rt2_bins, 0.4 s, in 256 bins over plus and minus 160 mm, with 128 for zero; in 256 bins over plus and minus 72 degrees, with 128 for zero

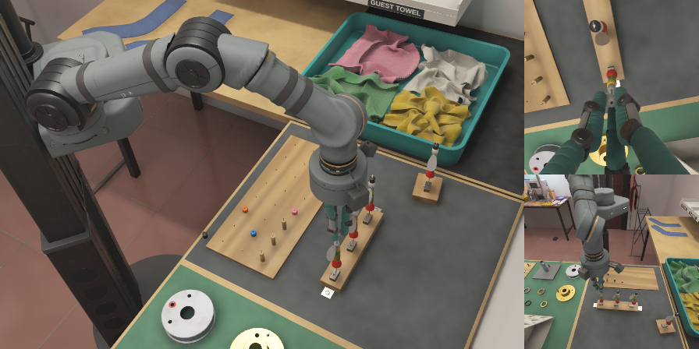R 452 -397 985, 0 0 -100, 95 -32 0, 12. Base. Camera 185 -996 1908, 14 64 -75, 95 -31 -9

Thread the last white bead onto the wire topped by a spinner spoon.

0 127 128 125 128 128 128 242 128 128 128
